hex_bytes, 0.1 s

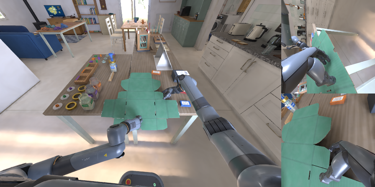R 182 566 520, -73 54 -42, -4 58 82, 46, tips 17 4 122, 27 89 124, 6 44 75, -13 40 67. L -55 590 306, -24 73 64, -96 -9 -26, 52, tips 17 -12 124, 27 -81 125, 6 -82 124, -16 -82 121. Base. Head 4 45. Camera 1420, 0 71 70, 100 0 0

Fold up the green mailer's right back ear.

80080080080080080085A8008008008008008008008008008008008007C78037D3800800800744800800800800800800800800800800800800800800800800800
